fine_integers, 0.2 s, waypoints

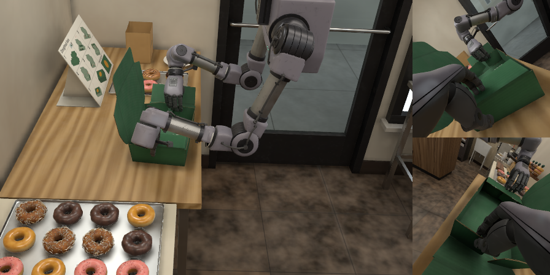R 380 -167 906, -11 1 -99, 13 99 -1, 0, tips 15 40 124, 21 52 124, 5 52 125, -11 50 122, -29 49 110. L 463 139 928, 2 -31 -95, 4 95 -31, 52, tips 15 -13 124, 24 -80 126, 5 -81 125, -14 -80 122, -35 -80 109. Base. Camera 343 1507 1922, -4 -82 -57, -100 1 5
38003,-16700,90640,-1910,-30218,-25,0,1518,3972,12377,2089,5233,12439,500,5157,12512,-1102,5006,12179,-2856,4943,10952,46287,13930,92841,577,30780,-4949,5213,1499,-1336,12416,2350,-8025,12551,500,-8074,12508,-1374,-8006,12178,-3503,-8022,10913,0,0,0

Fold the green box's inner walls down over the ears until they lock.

37985,-16663,90592,-1950,-30233,-26,0,1716,5485,11784,2091,4673,12230,500,4700,12297,-1102,4522,11937,-2819,4946,10951,46324,13045,92784,783,30555,-4524,3601,1598,-2771,12267,2299,-7257,12452,500,-7769,12457,-1383,-7607,12178,-3415,-7679,10913,4,-9,0
